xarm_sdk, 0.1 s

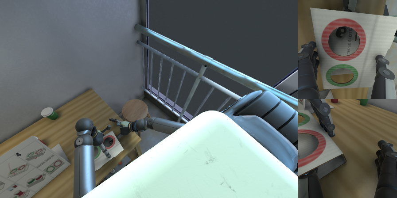R 503 0 26, 52 73 -45, 85 -51 15, 126, tips 0 -76 145, 23 74 147, 0 74 147, -23 74 147. L 425 83 67, -19 -2 -98, -98 -7 19, 126, tips 0 76 145, 23 -75 146, 0 -75 146, -23 -75 146. Base. Camera 110 -42 841, 48 -32 -82, -55 -83 0
right.set_servo_cartesian([503.3, 0.1, 26.1, 161.8, -62.0, 75.2])
right.set_gripper_position(850)
right.move_thumb(0.0, -76.2, 144.5)
right.move_index(23.0, 73.7, 146.7)
right.move_middle(0.0, 73.7, 146.7)
right.move_ring(-23.0, 73.7, 146.7)
left.set_servo_cartesian([424.6, 83.3, 66.8, 169.2, -0.2, -85.8])
left.set_gripper_position(850)
left.move_thumb(0.0, 75.6, 145.2)
left.move_index(23.0, -74.6, 146.4)
left.move_middle(0.0, -74.5, 146.0)
left.move_ring(-23.0, -74.9, 146.5)
base.move(0.0, 0.0, 0.0)

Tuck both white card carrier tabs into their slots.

right.set_servo_cartesian([503.1, -2.8, 12.9, 156.5, -56.7, 79.3])
right.set_gripper_position(789)
right.move_thumb(0.0, -68.7, 147.3)
right.move_index(23.0, 73.6, 146.8)
right.move_middle(0.0, 73.6, 146.8)
right.move_ring(-23.0, 73.6, 146.8)
left.set_servo_cartesian([425.2, 84.1, 64.3, 169.9, -0.1, -85.9])
left.move_thumb(0.0, 74.5, 145.8)
left.move_index(23.0, -74.0, 146.7)
left.move_middle(0.0, -73.7, 146.3)
left.move_ring(-23.0, -74.3, 146.7)
base.move(0.0, -0.2, 0.0)
